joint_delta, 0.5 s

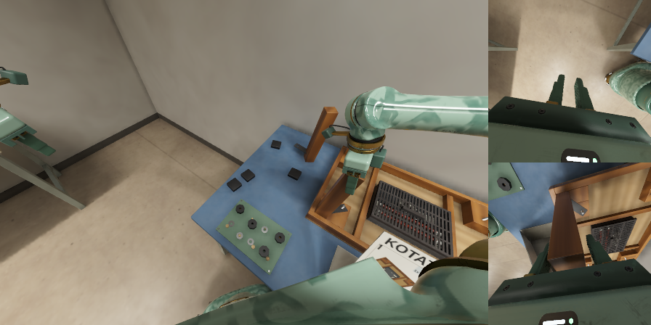R joints 125 77 -126 129 131 -118 52, 318 -382 257, -23 -18 -96, 61 -79 1, 62. L joints 102 59 -81 91 120 -113 24, 556 382 358, 21 5 -98, -67 -72 -18, 21. Torso joints 308. Base. Head -15 50. Camera 153 -20 639, 62 -17 -77, -26 -97 0

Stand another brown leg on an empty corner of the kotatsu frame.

R517493505499530482514500
